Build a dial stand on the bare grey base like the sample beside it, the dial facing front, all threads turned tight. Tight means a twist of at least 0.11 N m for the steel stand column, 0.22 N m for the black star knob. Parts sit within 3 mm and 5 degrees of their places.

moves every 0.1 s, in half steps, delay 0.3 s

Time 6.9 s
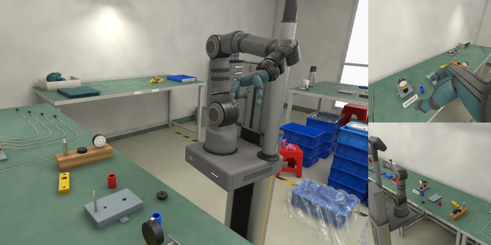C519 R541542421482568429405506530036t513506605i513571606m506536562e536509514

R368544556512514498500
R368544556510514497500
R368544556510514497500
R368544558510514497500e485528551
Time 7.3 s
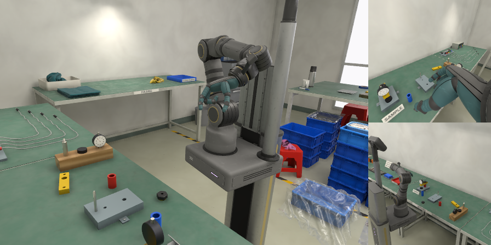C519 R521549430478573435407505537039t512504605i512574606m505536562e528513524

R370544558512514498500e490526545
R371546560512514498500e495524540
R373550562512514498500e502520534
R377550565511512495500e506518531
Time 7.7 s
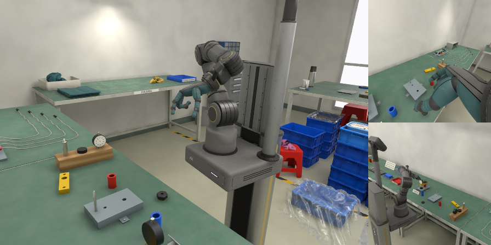C519 R500556439475577441410504544039t512504605i512574606m505536562e525518534

R378552569511512495500e507514525
R380554571511514495500e508510519
R382556574509514495500e507506511
R384558574509514495500e504500502
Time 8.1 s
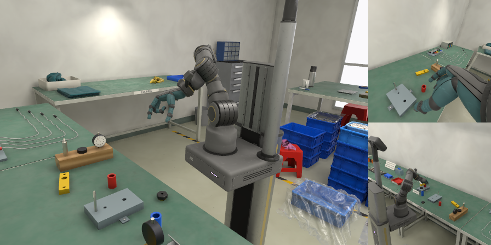C519 R481564449473581448413504550039t512504605i512574606m505536562e524521540

R385558576509514495500e499496496
R385558576511514495500e494492487
R383558576511514495500e485492478
R383558576511514493500e475492473
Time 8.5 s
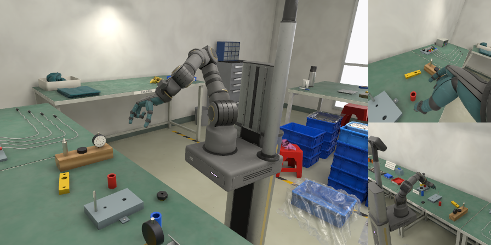C519 R463573461473584454417504556039t512504605i512574606m505536562e525523542

R383556576511514495500e463496471
R383556576511514495500e453504474
R383556576511514495500e442516481
R383556576511514495500
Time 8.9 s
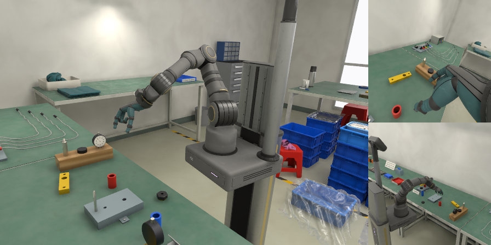C519 R445583473473588461422504562039t512504605i512574606m505536562e523522540

R383556576511514495500
R386556574509512495500
R390554571509512495500
R399550564508512497500
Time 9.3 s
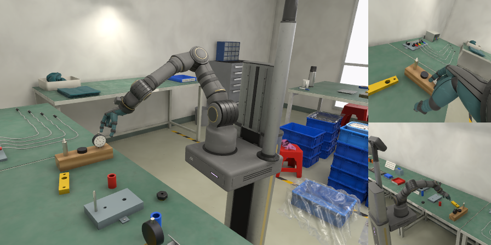C519 R427592485473591467426503568039t512504605i512574606m505536562e515524537

R408544557508510497500
R421538546508510497500
R437528538
R461518523
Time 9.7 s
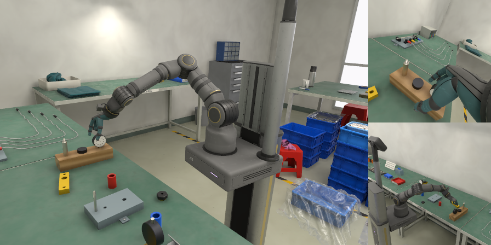C519 R411601496474593473431502572039t512504605i512574606m505536562e504532536

R480508512
hold
hold
hold
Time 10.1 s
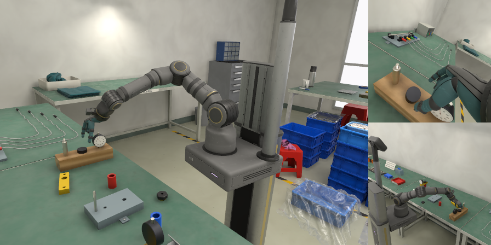C519 R402605502475594477433501575039t512504605i512574606m505536562e497539535

hold
hold
R498498500
R498496500
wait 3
R497516492500502500500t500498500i500501500
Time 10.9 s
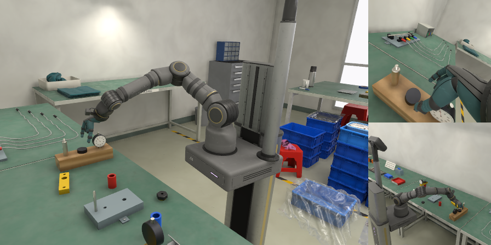C519 R401605503475594477433500575039t512504605i512574606m505536562e496540535

R494534485t500502500i500497500
R488552480
R486556480t500502500
R486552484t500502500i500497500
R489542489
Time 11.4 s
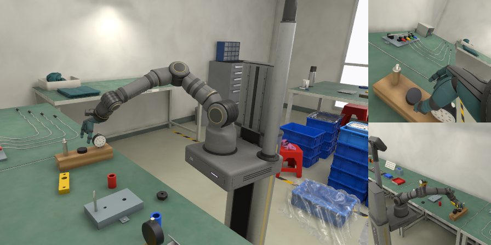C519 R401607502474594477434500575039t512504605i512574606m505536562e495540535

R493528493
Rt500502500
hold
hold
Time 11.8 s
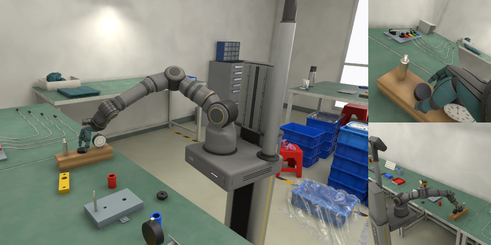C519 R399615499475594477434500575034t512506605i512570606m505536562e491545533

Rt500498500
Rt501506499i501491499m500500499
Rt500503500i500496500m499500500
Rt500503500i500495500
R498498500t500504500i500501500
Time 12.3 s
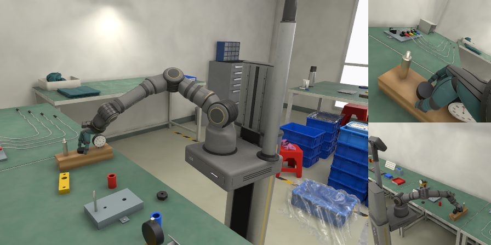C519 R398617499474594477434500575033t512508605i512569606m505536562e490546532

hold
Rt500504500m501500500
Rt500500499i500499500
Rt500504499i500495499
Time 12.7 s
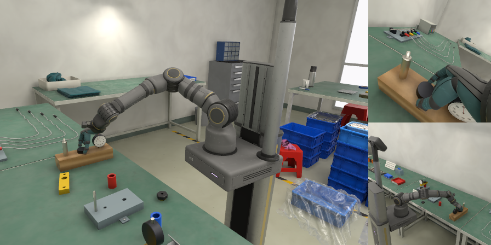C519 R398617499474594477434500575026t513512605i513565606m505536562e490546532

Rt501509499i501490499m500500498
Rt501514498i501486498m500500497
Ri501488498
R502484498t500514497i501486497m500500497
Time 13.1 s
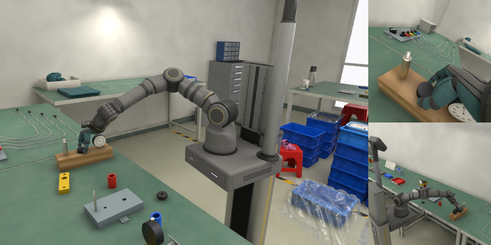C519 R398617499474594477434500575023t513514604i513564605m506536562e490546532

R502458496
R516440482500494500500t501514497m500500497
R538436454500484500500
R562450425500472500500e532450500
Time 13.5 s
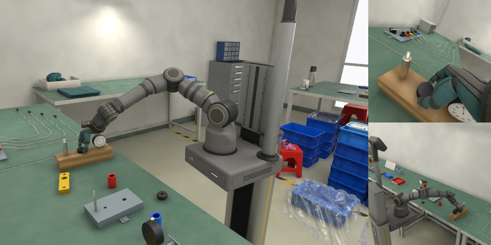C519 R398616499474594477434500575022t513516604i512562605m505536558e490546532

R579466403500466500500m500500498
R588480394502462500500
R591488389500460500500
R593494389500460500500m500501498
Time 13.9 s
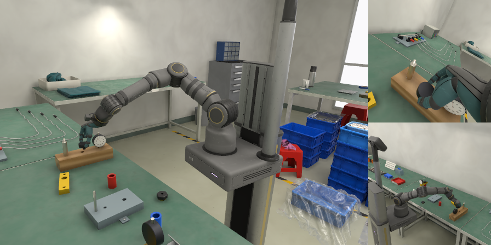C519 R404607492476594475428500569021t513516604i512562605m505536556e494541533

R593496389500460498500
R593500389500460498500
R593504387500460498500
R593508387500460500500
